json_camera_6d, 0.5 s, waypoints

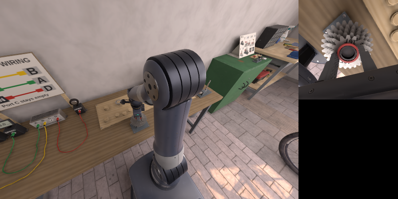R -75 115 683, -1 65 76, -12 -75 65, 42. Base. Camera 688, 0 -69 -72
{"arm": {"position": [-0.075, 0.115, 0.683], "rotation": [-0.993, 0.085, -0.086, -0.120, -0.751, 0.649], "gripper": 0.042}, "base": [0.000, 0.000, 0.000]}

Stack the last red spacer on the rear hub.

{"arm": {"position": [-0.075, 0.118, 0.686], "rotation": [-0.993, 0.084, -0.087, -0.120, -0.723, 0.680], "gripper": 0.036}, "base": [0.001, 0.000, 0.000]}
